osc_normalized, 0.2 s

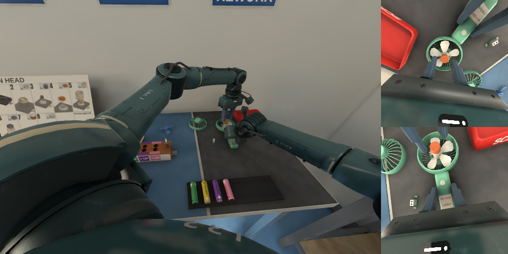R 553 214 21, 40 42 -81, 73 -69 0, 33. L 618 283 64, -1 1 -100, -94 34 1, 36. Base. Head 42 39. Camera 91 57 441, 57 52 -63, 67 -74 0

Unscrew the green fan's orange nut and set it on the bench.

[0.000, 0.000, 0.000, 0.000, 0.000, 0.000, 0.99, -0.004, 0.001, 0.003, 0.000, 0.000, 0.000, 0.35, 0.000, 0.000, 0.000, 0.000, 0.000]
